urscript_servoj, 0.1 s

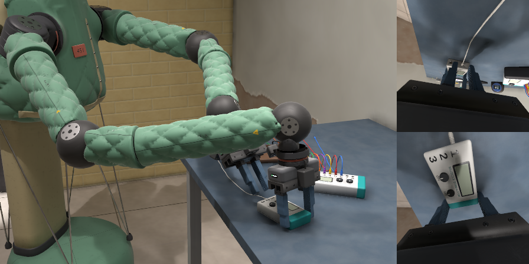R joints 61 41 -38 61 48 -96 42, 984 -596 21, 14 -10 -98, 62 78 0, 64. L joints 86 -17 -100 54 59 -46 48, 886 -506 36, 54 -43 -72, 62 78 0, 25. Torso joints 571. Camera 1043 -1531 536, -27 90 -33, 96 29 -1
servoj([1.0612, 0.7185, -0.6719, 1.0586, 0.8358, -1.6734, 0.7395]) # right
rq_move(106) # right
servoj([1.4978, -0.3041, -1.7434, 0.9458, 1.0364, -0.8063, 0.8464]) # left
rq_move(197) # left
set_torso([0.571])

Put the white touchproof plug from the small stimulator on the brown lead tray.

servoj([1.0595, 0.7193, -0.6709, 1.0609, 0.8351, -1.6702, 0.7413]) # right
rq_move(128) # right
servoj([1.4785, -0.3283, -1.7425, 0.8918, 1.0360, -0.7879, 0.8311]) # left
rq_move(214) # left
